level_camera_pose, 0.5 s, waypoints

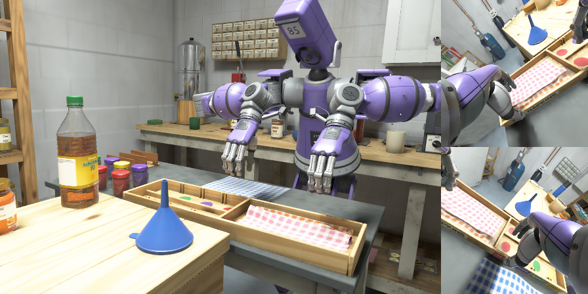R 68 216 833, 0 100 -1, -52 -1 -85, 58, tips 15 11 124, 21 83 125, 4 83 125, -12 83 122. L 244 216 719, 0 100 0, 57 0 82, 57, tips 15 -11 124, 21 -83 125, 4 -83 125, -13 -84 122. Base. Camera 333, 0 18 98, 100 -3 0
R517554458500600499448499415058t500500500i500500500m500500500r500500500 L561554430500600500557500582057t500500500i500500500m500500500r500500500 B500500500

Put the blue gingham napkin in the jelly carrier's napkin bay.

R501563505500600500448500415058 L545563475500600500557500582058
